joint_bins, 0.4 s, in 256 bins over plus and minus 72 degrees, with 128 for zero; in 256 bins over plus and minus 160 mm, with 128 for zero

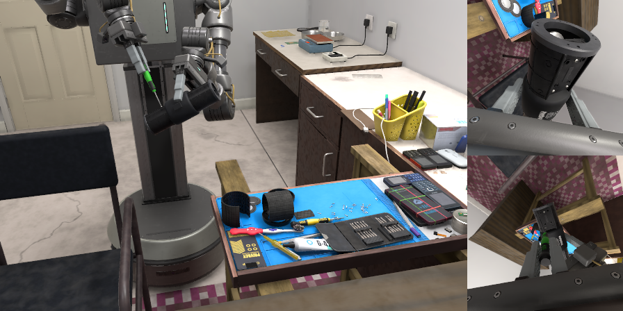R joints 134 8 -119 119 -42 -3 -47, 512 -4 321, 45 30 -84, -85 42 -31, 16. L joints 28 -3 -22 126 12 -104 -110, 571 98 234, 72 -24 -65, 50 -46 73, 69. Torso joints 662. Camera 1620 47 611, -88 15 -46, 18 98 -3

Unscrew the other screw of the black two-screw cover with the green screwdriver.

133 125 121 129 135 125 45 0 128 128 128 128 128 128 128 117 128
